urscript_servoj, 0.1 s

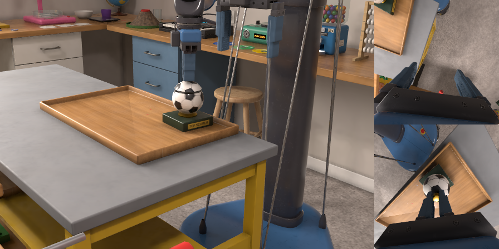R joints -27 -3 103 0 -100 72, 381 -60 143, 0 0 -100, 71 71 0, 16. L joints 1 26 89 0 -115 -1, 576 223 276, 0 0 -100, 0 100 0, 94. Torso joints 805. Base. Camera 1324 651 426, -75 -57 -34, -61 79 1
servoj([-0.4789, -0.0479, 1.8000, -0.0028, -1.7503, 1.2649]) # right
rq_move(211) # right
servoj([0.0145, 0.4541, 1.5497, -0.0001, -2.0041, -0.0145]) # left
rq_move(0) # left
set_torso([0.805])
set_base([0.000, 0.000, 0.0000])

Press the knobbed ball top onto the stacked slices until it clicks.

servoj([-0.4787, -0.0485, 1.7871, -0.0027, -1.7363, 1.2646]) # right
rq_move(232) # right
set_base([0.000, 0.000, 0.0006])
